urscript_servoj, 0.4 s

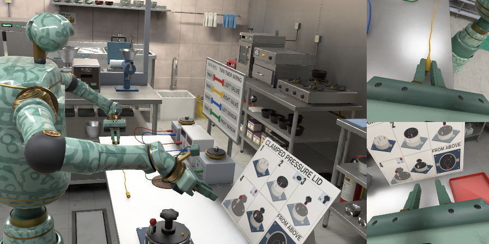R joints 115 87 -123 115 48 -38 -112, 536 -441 192, 83 1 -56, 1 -100 -1, 34. L joints 52 73 -80 62 -61 98 -156, 371 447 26, -1 -83 -56, -100 1 0, 13. Torso joints 351. Base. Camera 154 -1380 708, 28 91 -29, 96 -27 7
servoj([1.9991, 1.5116, -2.1406, 2.0083, 0.8465, -0.6663, -1.9528]) # right
rq_move(177) # right
servoj([0.9134, 1.2793, -1.3980, 1.0789, -1.0652, 1.7157, -2.7227]) # left
rq_move(226) # left
set_torso([0.351])
set_base([0.000, 0.000, 0.0000])

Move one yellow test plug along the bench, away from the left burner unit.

servoj([1.9987, 1.5110, -2.1407, 2.0080, 0.8454, -0.6661, -1.9516]) # right
servoj([0.9064, 1.2507, -1.4025, 1.0202, -1.0743, 1.7381, -2.7594]) # left
rq_move(255) # left
